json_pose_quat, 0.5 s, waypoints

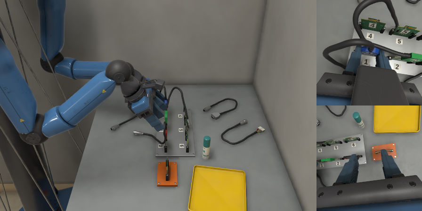R 495 -50 210, 49 16 -86, 22 -97 -6, 50. L 451 239 74, 67 15 -72, 20 -98 -2, 35. Base. Camera 687 -875 873, -19 79 -58, 98 21 -2
{"right": {"position": [0.495, -0.050, 0.210], "rotation": [0.056, -0.958, -0.098, -0.263], "gripper": 0.050}, "left": {"position": [0.451, 0.239, 0.074], "rotation": [0.048, -0.924, -0.090, -0.368], "gripper": 0.035}, "base": [0.000, 0.000, 0.000]}

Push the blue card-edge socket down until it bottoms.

{"right": {"position": [0.497, -0.050, 0.209], "rotation": [0.056, -0.958, -0.098, -0.262]}, "left": {"position": [0.451, 0.239, 0.070], "rotation": [0.048, -0.929, -0.090, -0.356], "gripper": 0.025}}
